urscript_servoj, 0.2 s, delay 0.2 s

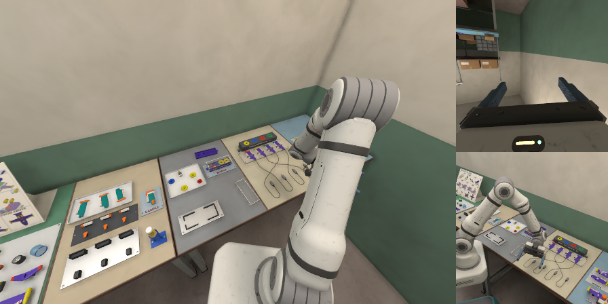R joints 12 32 120 -66 98 -34, 372 -271 1060, -59 -80 -7, 80 -58 -13, 110. Torso joints 492. Base. Camera 5 159 1526, 71 8 -70, 11 -99 0
servoj([0.2049, 0.5527, 2.0894, -1.1579, 1.7089, -0.5906])
rq_move(0)
set_torso([0.492])
set_base([0.000, 0.000, 0.0000])

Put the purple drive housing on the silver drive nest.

servoj([0.2052, 0.5477, 2.0900, -1.1588, 1.7103, -0.5955])
set_torso([0.448])
set_base([0.001, 0.000, 0.0000])
